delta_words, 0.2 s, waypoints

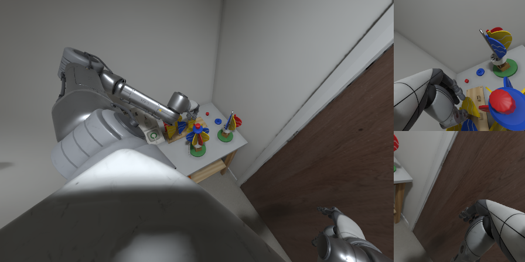R 438 583 3, 0 100 0, 69 0 73, 104, tips 9 -10 133, 25 112 135, 7 113 135, -11 113 131. L -32 589 534, -13 99 9, -56 1 -83, 19, tips 16 -33 134, 25 -69 136, 7 -68 135, -11 -43 71. Base. Head 43 54. Camera 1603, 0 81 59, 100 0 0

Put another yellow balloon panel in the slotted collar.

R right 0 tipaway 0 L left 49 down 12 away 6 ccw 21 tipleft 2 open 1t500500500m500500500r500500499 B500500500
